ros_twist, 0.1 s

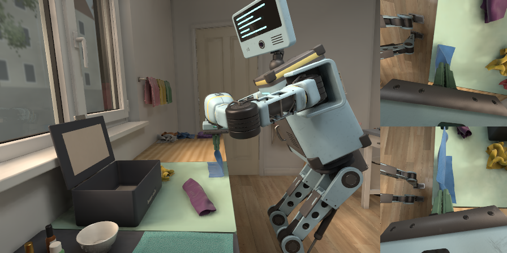R 410 -97 158, 0 58 -82, 97 21 14, 2. L 408 119 146, -1 -18 -98, 100 -1 -1, 2. Base. Camera 396 1146 389, 12 -98 -14, -99 -12 -5

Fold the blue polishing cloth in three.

right_twist: {linear: {x: 0.050, y: 0.002, z: -0.058}, angular: {x: 0.00, y: 0.00, z: 0.00}}
right_gripper: {position: 0.000}
left_twist: {linear: {x: 0.044, y: 0.008, z: -0.050}, angular: {x: 0.00, y: 0.00, z: 0.00}}
left_gripper: {position: 0.000}
cmd_vel: {linear: {x: 0.000, y: 0.000}, angular: {z: 0.00}}
